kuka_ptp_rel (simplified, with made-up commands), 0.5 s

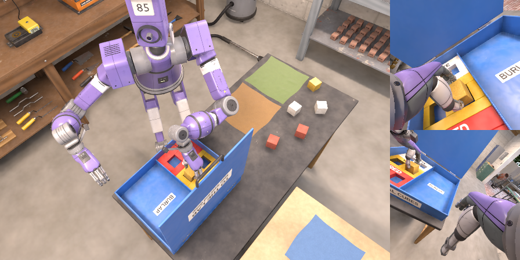R joints 29 55 25 114 73 -90 -14, 431 -390 179, 0 0 -100, 91 42 0, 96, tips 15 -12 123, 21 106 124, 4 106 125, -13 107 122. L joints 77 13 -65 100 18 -107 92, 515 -5 64, -3 -10 -99, -87 -48 7, 44, tips 15 -16 125, 24 -76 126, 6 -76 125, -10 -43 56. Torso joints 423. Base. Camera 1097 -105 1300, -54 12 -83, 31 95 -6

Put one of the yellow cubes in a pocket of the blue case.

R: PTP_REL {A1 -0.05, A2 -0.01, A3 0.08, A4 0.04, A5 0.01, A6 -0.02, A7 0.00}
L: PTP_REL {A1 0.06, A2 -2.63, A3 -4.21, A4 -3.17, A5 -4.26, A6 -1.16, A7 0.59}
L: GRIP(29.5)
L: SET_thumb({thumb_x -1.5, thumb_y 12.4, thumb_z 4.0})
L: SET_index({index_x 1.4, index_y -7.0, index_z 1.1})
L: SET_middle({middle_x 0.2, middle_y -5.4, middle_z 2.0})
